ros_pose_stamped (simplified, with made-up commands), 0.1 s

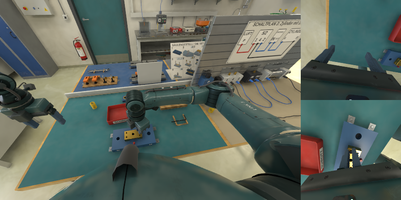R 362 -2 61, 1 0 -100, -86 -51 -1, 9. L 410 369 151, 0 0 -100, 0 -100 0, 95. Base. Head -10 45. Camera 110 -14 519, 70 -12 -71, -17 -99 0
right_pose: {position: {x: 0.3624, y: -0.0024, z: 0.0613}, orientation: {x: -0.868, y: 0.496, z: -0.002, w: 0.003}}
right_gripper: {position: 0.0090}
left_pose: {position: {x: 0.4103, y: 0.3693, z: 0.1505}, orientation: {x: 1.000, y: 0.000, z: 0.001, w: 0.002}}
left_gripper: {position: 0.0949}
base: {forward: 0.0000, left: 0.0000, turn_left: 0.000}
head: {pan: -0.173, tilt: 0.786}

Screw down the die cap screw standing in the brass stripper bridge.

right_pose: {position: {x: 0.3615, y: -0.0032, z: 0.0613}, orientation: {x: -0.863, y: 0.505, z: -0.003, w: 0.002}}
right_gripper: {position: 0.0000}
left_pose: {position: {x: 0.4103, y: 0.3690, z: 0.1509}, orientation: {x: 1.000, y: 0.000, z: 0.001, w: 0.003}}
base: {forward: 0.0000, left: 0.0001, turn_left: 0.000}
